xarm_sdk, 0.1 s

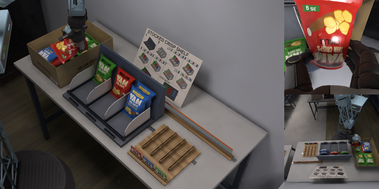R 440 373 243, -12 45 -88, -42 78 46, 76, tips 0 -53 175, 30 47 178, 0 47 178, -30 46 178. Base. Camera 553 -1256 1472, 11 69 -72, 99 -16 0
arm.set_servo_cartesian([440.0, 372.6, 243.4, 152.6, 5.7, -154.5])
arm.set_gripper_position(426)
arm.move_thumb(0.0, -52.9, 175.4)
arm.move_index(30.3, 47.3, 178.2)
arm.move_middle(0.0, 46.8, 177.9)
arm.move_ring(-30.3, 46.3, 177.9)
base.move(0.0, 0.0, 0.0)

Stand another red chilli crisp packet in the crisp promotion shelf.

arm.set_servo_cartesian([467.8, 326.5, 252.1, 143.8, 9.5, -164.2])
arm.set_gripper_position(410)
arm.move_thumb(0.0, -51.5, 175.0)
arm.move_index(30.3, 46.1, 177.9)
arm.move_middle(0.0, 45.6, 177.8)
arm.move_ring(-30.3, 45.2, 177.8)
base.move(-0.2, 0.0, 0.0)
